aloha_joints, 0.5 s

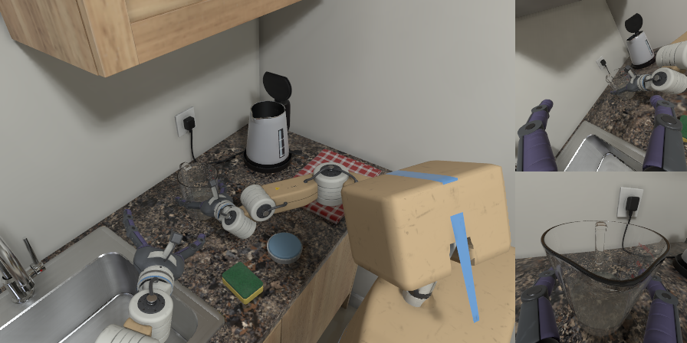R joints 86 6 -89 69 -37 -77 -143, 679 -137 82, 93 -29 -24, -30 -95 1, 121, tips 0 -70 147, 0 68 147. L joints 73 44 -32 123 -58 -21 163, 501 116 258, 69 -70 -17, -68 -55 -49, 126, tips 0 81 142, 0 -81 143. Torso joints 424. Camera 13 416 829, 49 -61 -62, -79 -61 -1
[1.268, 0.761, -0.566, 2.141, -1.020, -0.359, 2.852, 1.00, 0.000, 0.081, 0.142, 0.000, -0.081, 0.143, 1.505, 0.106, -1.557, 1.199, -0.643, -1.351, -2.493, 0.96, 0.000, -0.070, 0.147, 0.000, 0.068, 0.147, 0.424]

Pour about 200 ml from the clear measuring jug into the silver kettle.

[1.267, 0.761, -0.566, 2.141, -1.020, -0.359, 2.851, 1.00, 0.000, 0.081, 0.142, 0.000, -0.081, 0.142, 1.506, 0.106, -1.559, 1.198, -0.642, -1.350, -2.493, 0.92, 0.000, -0.061, 0.146, 0.000, 0.071, 0.146, 0.424]
